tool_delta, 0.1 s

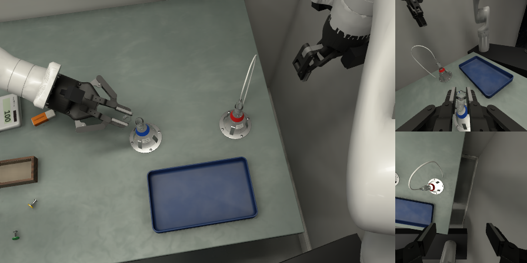R 239 603 377, 0 100 0, 94 0 34, 85. L -180 708 325, 88 43 -21, -33 24 -91, 18. Camera 886, -1 93 38, 100 1 0

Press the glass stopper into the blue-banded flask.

R500500500 L499493503511509487483
